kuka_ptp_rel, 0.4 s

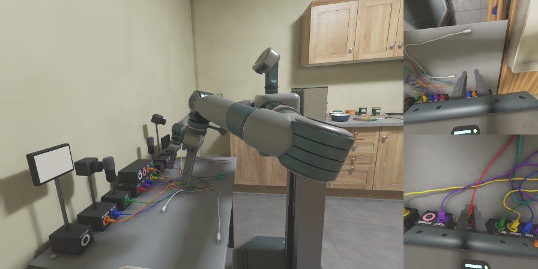R joints 90 30 -105 103 -110 72 -99, 658 -125 843, 28 -1 -96, 5 100 0, 12. L joints 111 91 -92 139 -88 92 -132, 403 440 1023, 27 0 -96, 0 100 0, 23. Torso joints 670. Base. Camera 235 1039 1301, 17 -96 -20, -99 -16 -6

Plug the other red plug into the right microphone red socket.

R: PTP_REL {A1 -0.17, A2 -0.57, A3 0.14, A4 -1.90, A5 0.43, A6 -0.39, A7 -1.32}
R: GRIP(0.2)
